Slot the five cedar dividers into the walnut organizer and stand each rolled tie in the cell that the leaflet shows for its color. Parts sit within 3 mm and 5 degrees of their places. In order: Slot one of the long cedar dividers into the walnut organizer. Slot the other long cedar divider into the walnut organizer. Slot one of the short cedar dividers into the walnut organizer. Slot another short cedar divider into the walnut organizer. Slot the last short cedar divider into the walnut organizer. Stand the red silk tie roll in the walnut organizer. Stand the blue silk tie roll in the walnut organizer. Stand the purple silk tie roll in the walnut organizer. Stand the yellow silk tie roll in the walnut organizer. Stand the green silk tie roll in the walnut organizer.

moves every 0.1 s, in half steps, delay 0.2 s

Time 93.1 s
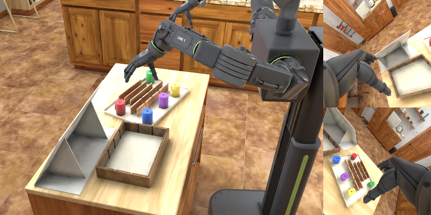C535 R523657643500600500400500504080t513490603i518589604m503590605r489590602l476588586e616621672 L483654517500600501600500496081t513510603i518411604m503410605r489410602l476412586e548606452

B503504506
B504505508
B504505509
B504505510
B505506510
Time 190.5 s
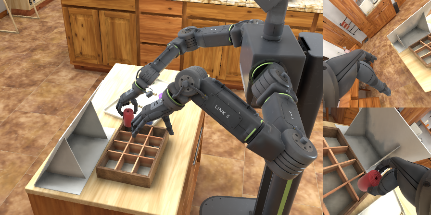C535 R463728562500600500401500486043t513510604i520566606m506565605r492534551l482534546e532666624 L493654441500600500600500492081t513510603i518411604m503410605r489410602l476412586e576641404

Rt500504500i500498500m500497500r500501499
Rt500503500i500499500l500501500
Rt500502500m500498500r500501501l500499501
Rr500500502l500499502
Rl500499502
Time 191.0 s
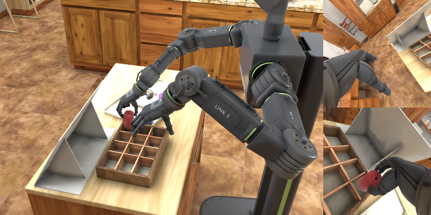C535 R463729562500600500401500486044t513509605i520566605m505565606r492535550l482534545e532667624 L493654441500600500600500492081t513510603i518411604m503410605r489410602l476412586e576641404

Rt500505500m500497499
Rt501509500i500497500m500496499
Rt501511500i499496500m500495499r499501498l500501498
Rt501511499
R500498502t500508499r500500498
Rt500506499i500497499m500496499r500500498l500500499
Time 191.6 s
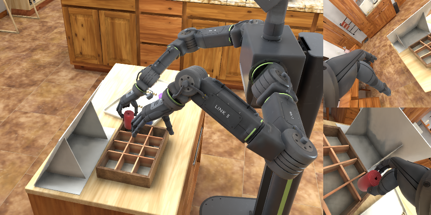C535 R463729562500600500401500486044t513509605i520566606m505565606r492535550l482534546e532667624 L493654441500600500600500492081t513510603i518411604m503410605r489410602l476412586e576641404

Rt500504499i500498499m500497499r500500499
Rt500503500i500499500r500500501l501500501
Rt499503500m500498499r500500502l501499502
Rr500499503
Rt500505500i500498500
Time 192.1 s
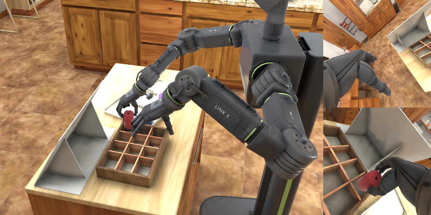C535 R463729562500600500401500486044t513508604i520566605m505565605r492535549l482534545e532667624 L493654441500600500600500492081t513510603i518411604m503410605r489410602l476412586e576641404

R503502503t500508500m500497500
R501520504i500497500m500496500r500501499l500501499
R499540504t501508499r500501498
R501560504t500507500m500495499
R502566501t500505500m500496499
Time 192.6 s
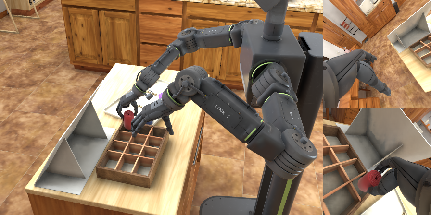C535 R463730562500600500401500486044t512509605i520566606m505565606r492535551l482534546e532668623 L493654441500600500600500492081t513510603i518411604m503410605r489410602l476412586e576641404

R502558501t500504500i500498499
R502544501t500503500m500497500r500500501l500499501e500518484
R502526501
Rt500506500m500497499r500499502
Rt501510499i499497500m500496498r500500501
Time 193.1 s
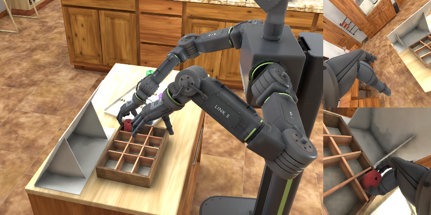C535 R463742563500600500401500486044t512508605i520566605m505565606r492535550l482534546e533674620 L493654441500600500600500492081t513510603i518411604m503410605r489410602l476412586e576641404

Rt501511499i499496500m500495498r500501498l500501499
Rt501511499r500500498l501501498
Rt500508499r500500498
Rt500506500r500501498l500501499
Rt500505500i500497500m500496500r500501499
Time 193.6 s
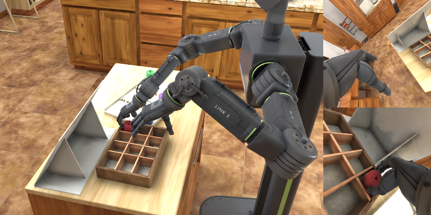C535 R462743563500600500401500486043t513510605i520566605m505565605r492535550l482534545e533674620 L493654441500600500600500492081t513510603i518411604m503410605r489410602l476412586e576641404

Rt500504500i500498500m500497500r500500501l500500501
Rt500504500i500499500m500498500r500499502
Rt500502500i500499500m500499500r500500501
Rt500501500i500499500m500500499r500501499l500500499
Rt500499500i500501500m500501500r500500499
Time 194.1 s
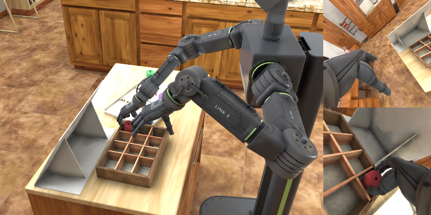C535 R462743563500600500401500486044t513508605i520566605m505565606r492535550l482535545e533674620 L493654441500600500600500492081t513510603i518411604m503410605r489410602l476412586e576641404

Rt500499500i500502500m500501500r500500499
Rt500498500i500502500m500502500
Rt500497500i500503500m500503500
Rt500493500i500509500m500510500r500500502l500500501
Rt500493500i500509500m500510500r500498503l500500503
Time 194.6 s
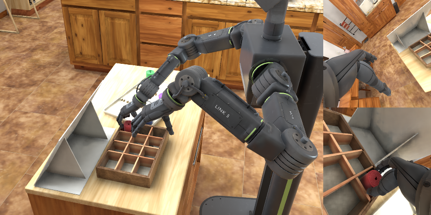C535 R462743563500600500401500486050t513505605i520568606m505568605r492535549l482535544e533674620 L493654441500600500600500492081t513510603i518411604m503410605r489410602l476412586e576641404

Rt500497500r500498503l500499503
Rr500498503l500500502
R502488501r500500502l500500501
R502470501t500501500r500501503l501499503
R509450512
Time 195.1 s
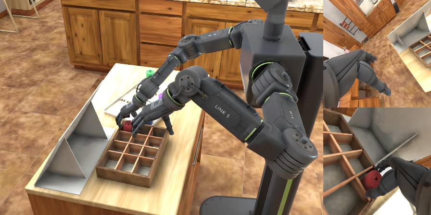C535 R463743563500600500401500486064t512500605i520577606m505577605r492533553l482534547e533673620 L493654441500600500600500492081t513510603i518411604m503410605r489410602l476412586e576641404

R521436530l500500501
R542442556l500500501
R561462584e551470587
R573482600e565472592
R576494603
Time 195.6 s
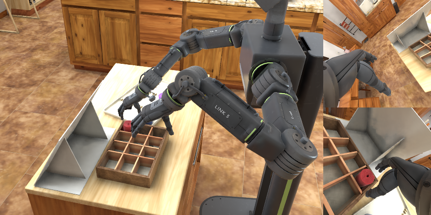C535 R468733570499600500401499486064t512501605i520577606m505577605r492534555l482533550e538668631 L493654441500600500600500492081t513510603i518411604m503410605r489410602l476412586e576641404

R569502593
R559508576
R544512555
R529516536
R517516519
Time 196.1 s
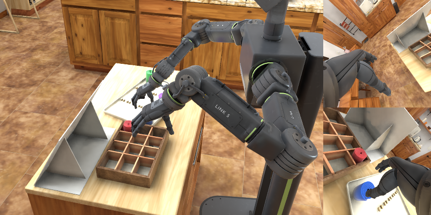C535 R481733588499600500401499486064t512501605i520577606m505577605r492534555l482533550e552665646 L493654441500600500600500492081t513510603i518411604m503410605r489410602l476412586e576641404

hold
R503504503
hold
R502500501
hold
hold
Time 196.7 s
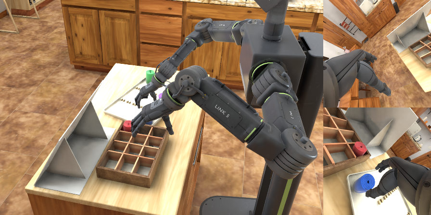C535 R483735590500600500401500486064t512501605i520577606m505577605r492534555l482533550e554665647 L493654441500600500600500492081t513510603i518411604m503410605r489410602l476412586e576641404

R502516501
R502530501
R502542501
R502544501
R502538501
R502528501
R502516500
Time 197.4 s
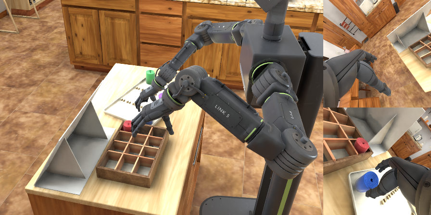C535 R483742591500600500401500486064t512501605i520577606m505577605r492534555l482533550e553669645 L493654441500600500600500492081t513510603i518411604m503410605r489410602l476412586e576641404

hold
hold
hold
Rt500502500i500498500m500497500
Rt500507500i500493500m500492500
Rt500505500i500499500m500496500
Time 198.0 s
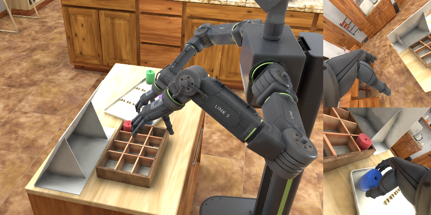C535 R483745590500600500401500486064t512501605i520577606m505577605r492534555l482533550e553670645 L493654441500600500600500492081t513510603i518411604m503410605r489410602l476412586e576641404

Rt500509500i500496500m500496499r500500499l500500499
Rt500501500i500499500m500498500r500499500l500499500
Rt500503500i500496500m500495500
Rt500498500i500496500m501500500
Ri500496500m500501500
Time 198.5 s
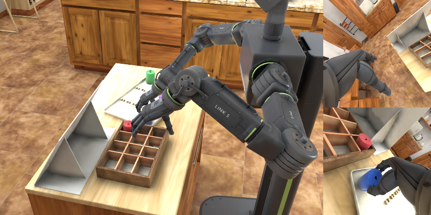C535 R483745590500600500401500486050t513508605i520571606m505570605r492533555l482532550e553670645 L493654441500600500600500492081t513510603i518411604m503410605r489410602l476412586e576641404

Rt500503500i500499500m500498500l500501500
Rt501518498i499494499m500491498r500501498l500501498
Rt502531494i499487499m500485497r500500497l501500498
Rt503534491i499483497m500483495l501500498
R502494501t502529493i499485498m499485496r500500498l501500498
R502474501t502525495m499486497r500500498e495482505
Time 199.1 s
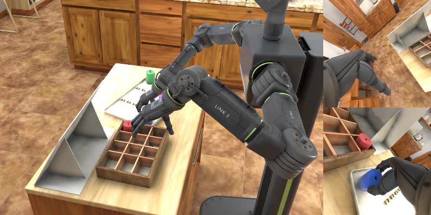C535 R483745591500600500401500486044t513511605i520569605m505568605r492534553l482533549e553670645 L493654441500600500600500492081t513510603i518411604m503410605r489410602l476412586e576641404

R502446501t501517497i499490499m499490498r500500498l500500498
R502418500t500511498i499494499m500493499r500500498l500500498
R501398496500500498500t500507499i500496500m500496500r500500498
R502398473501500487500t500504500i500498500m500497500r499500498l500500498
R503410442504500474500t500503500i500499500m500498500r499501499l500501499
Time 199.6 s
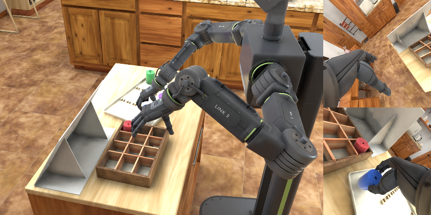C535 R483736591500600500401499486040t513513604i520566605m505565605r492533550l482533546e554664647 L493654441500600500600500492081t513510603i518411604m503410605r489410602l476412586e576641404

R502440397505500462500t500502500e408474433
R504468359507500453500t500502500i500500499m500499500r500501501l500501501e385488398
R507488336506500457500t500501500r500501502l500500502e382492376
R511494327505498470500m500499500r500500503e390476366
R515496328502498489500t500503500i500499501l501499502e409472367
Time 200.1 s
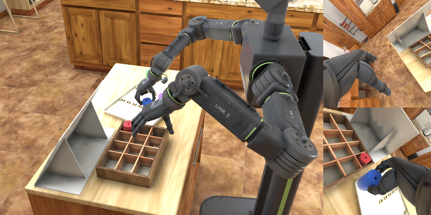C535 R483722573521598503403522487043t513511605i520567605m505566605r492534549l482534545e537659634 L493654441500600500600500492081t513510603i518411604m503410605r489410602l476412586e576641404

R518496331500500508500t500507499i500498500m500497499r500500501l501500501e429480373
R520498341496500528500t500509499i500496500m500496499r500501499l500500499e448490383
R521502353493500541500m500495499r500500498l500500498e460492390
R518514377492500543500r500500498l500500498
R514528404493500539500t500507499m500496499r500500498
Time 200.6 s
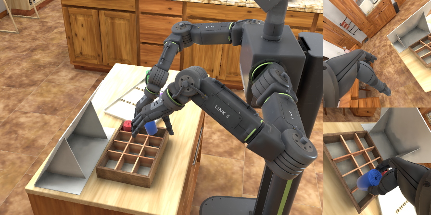C535 R486722538522598504403522487044t513511604i520568605m505567605r492535551l482534546e521655608 L493654440500600500600500492081t513510603i518411604m503410605r489410602l476412586e576641404

R510536440494500526500t500506499i500497500l500501499
R507534470495498515500t500505500i500498500m500497499r500501499
R504524491r500501500
Rl501500501
R502502501499500502500r500500501
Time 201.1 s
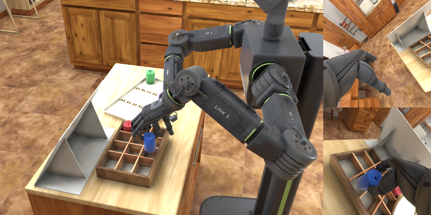C535 R487728521501600501401501486044t512510604i520567605m505566605r492535549l482534544e520661597 L493654440500600500600500492081t513510603i518411604m503410605r489410602l476412586e576641404

Rt500507499
Rt500508499i499497500m500496499l500500499
Rt500509499i499496500m500495499r500500499
hold
Rt500507500
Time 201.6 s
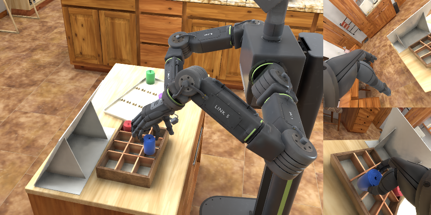C535 R487729521500600500401500486044t512511604i520567605m505567605r492535550l482534545e520661597 L493654441500600500600500492081t513510603i518411604m503410605r489410602l476412586e576641404

hold
Rt500506500i500497500m500496500
R502510501t500506500i500498500m500497500l500500501
R503530503r500500501
R503552503e505524488
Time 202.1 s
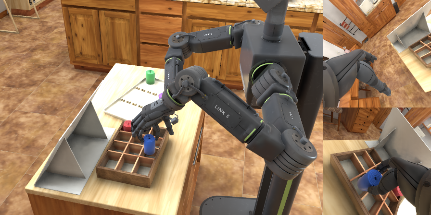C535 R487729521500600500401500486043t512510605i520567606m505566605r492535549l482534544e520661597 L493654441500600500600500492081t513510603i518411604m503410605r489410602l476412586e576641404

R503566503t500505499
R501564504
R501550504t501506499
R502532501
R504516501t501505500i500498500m500497499
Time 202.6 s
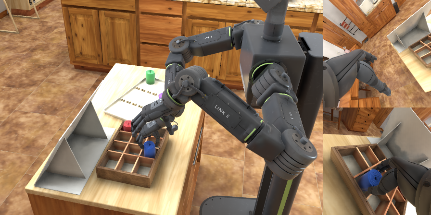C535 R487740521500600500401500486044t512510604i520567606m505566606r492535550l482534545e522668595 L493654441500600500600500492081t513510603i518411604m503410605r489410602l476412586e576641404

R502506501t500505500r500500501l500499501
Rt500504500i500499500m500498499
Rt500505500
Rt500507500i500498500m500497500
Rt500509499i500497499m500496499r500500499l501501499
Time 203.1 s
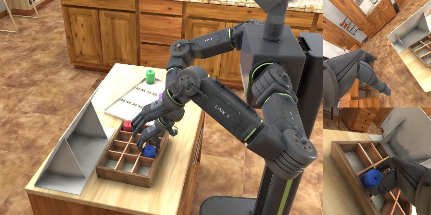C535 R487743521500600500401500486044t513510605i520567606m505566605r492535551l482533546e522669594 L493654441500600500600500492081t513510603i518411604m503410605r489410602l476412586e576641404

Rt500510499i500496499m500495499
Rt500509499r500500498l500501498
Rt500508499
Rt500505500i500498500m500497500
Rt500502500i500499500m500499500r500500501l500500501
Rt500499500i500501500m500501500
Rt500499500i500502500m500501500
Rt500498500i500502500m500502500
Rt500498500i500503500m500503500
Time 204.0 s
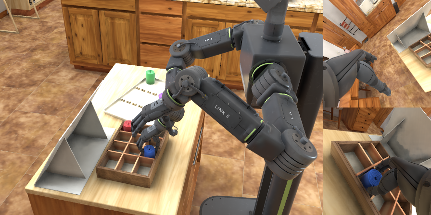C535 R487743521500600500401500486047t512509605i520569605m505568605r492535550l482535545e522669594 L493654441500600500600500492081t513510603i518411604m503410605r489410602l476412586e576641404

Rt500495500i500505500m500506500r500500501
Rt500493500i500508500m500509500r500499502l501499502
Rr500499504l500499503
Rr500499504l500500502
R502496501l500500501
R502474501l500500501
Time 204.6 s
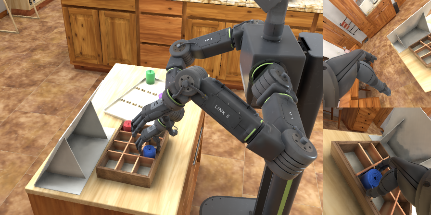C535 R487743521500600500401500486063t512502605i520577605m505577605r492534553l482534547e522669594 L493654441500600500600500492081t513510603i518411604m503410605r489410602l476412586e576641404

R504450507500498500500l500499502
R507438539500490500500r500500501e493452551
R513440579500480500500e504444594
R519458623500470500500e521442631
R526478652500466500500e545452654
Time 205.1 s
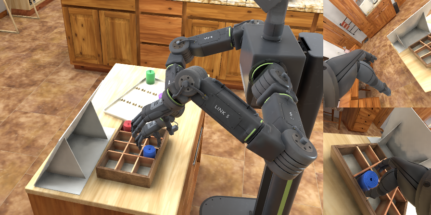C535 R488736524500600500401500483064t512501605i520578605m505578605r492534555l482533550e522663602 L493654440500600500600500492081t513510603i518411604m503410605r489410602l476412586e576641404

R529492666500468498500e564454658
R530496672500474498500e578454648
R530498672500480498500
R530500672
R530500672
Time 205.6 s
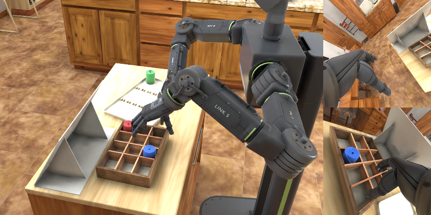C535 R492732556499600500407499463064t512501605i520578605m505578605r492534556l482533550e535653633 L493654441500600500600500492081t513510603i518411604m503410605r489410602l476412586e576641404

R529500674501504498500
R531500674501512498500
R528500672500518500500
R528500664500526500500e624498557
R527500656500530500500
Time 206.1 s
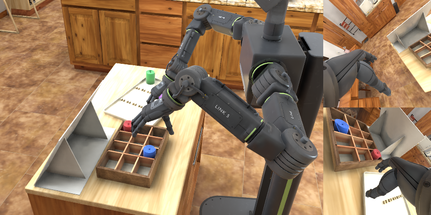C535 R498732592500600500407500463064t512501605i520578605m505578605r492534556l482533550e560648654 L493654441500600500600500492081t513510603i518411604m503410605r489410602l476412586e576641404

R524504636502530500500
R520506610502528500500
R514514577502522500500
R509518547
hold
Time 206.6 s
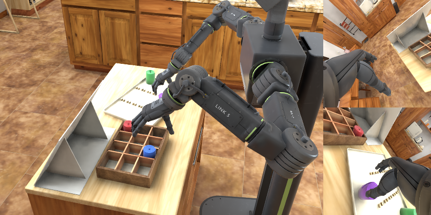C535 R503733621500600500402500482064t512501605i520578605m505578605r492534556l482533550e578648661 L493654441500600500600500492081t513510603i518411604m503410605r489410602l476412586e576641404

R502506508
R502502501500502500500
hold
hold
hold
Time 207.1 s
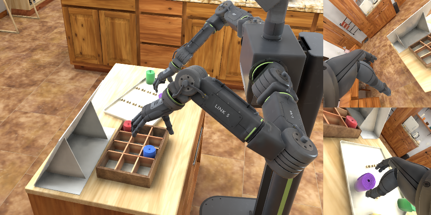C535 R503735625500600500401500486064t512501605i520578605m505578605r492534556l482533550e579648661 L493654441500600500600500492081t513510603i518411604m503410605r489410602l476412586e576641404

hold
hold
hold
R500500500
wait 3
R501514498
R500530498
R500540498
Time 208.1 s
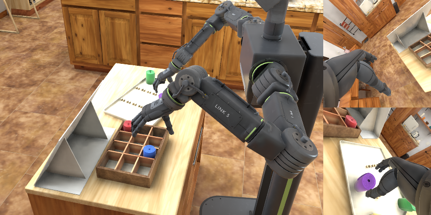C535 R503735625500600500401500486064t512501605i520578605m505578605r492534556l482533550e578648661 L493654441500600500600500492081t513510603i518411604m503410605r489410602l476412586e576641404

R500544500
R502536500
R502526500
R502514500
hold
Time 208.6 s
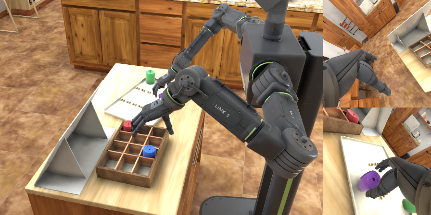C535 R503743625500600500401500486064t512501605i520578605m505578605r492534556l482533550e575652659 L493654441500600500600500492081t513510603i518411604m503410605r489410602l476412586e576641404

hold
R502500501
hold
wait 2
Rt500503500i499496500m500497500
Rt500508500i499491500m500492500
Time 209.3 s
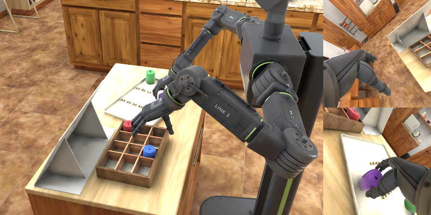C535 R503745625500600500401500486064t512501605i520577605m505578605r492534556l482533550e574653659 L493654441500600500600500492081t513510603i518411604m503410605r489410602l476412586e576641404

Rt500502500i500499500m500499500
Rt500510500i500495500m500495499r500500499
Rt500501500i500497500m500498500r499500500
Rt500504500i500495500m500495500
Ri500498500m500499500
Rt501517498i499493500m500493499r500500498l501500499
